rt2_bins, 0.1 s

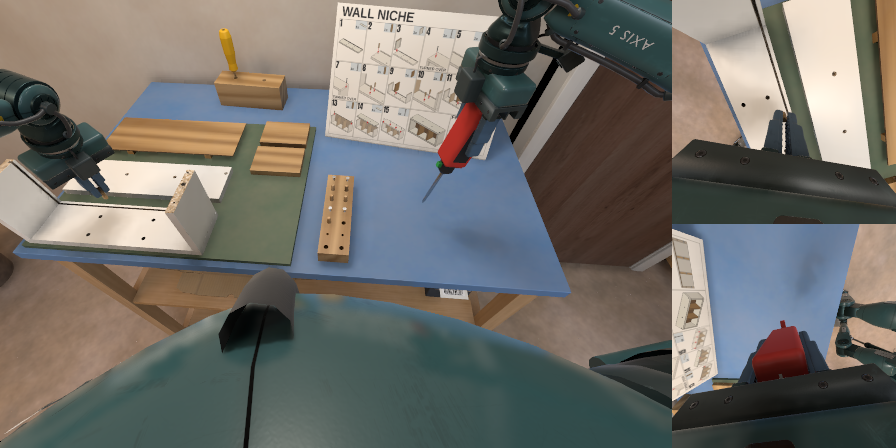R 462 -300 1011, 0 1 -100, -100 0 0, 42. L 584 369 894, 14 15 -98, 71 -71 -1, 6. Base. Head -11 54. Camera 101 -13 1332, 58 -11 -81, -18 -98 0

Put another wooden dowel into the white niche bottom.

0 128 128 128 128 128 128 181 125 135 123 128 128 128 254 128 128 128 128 128
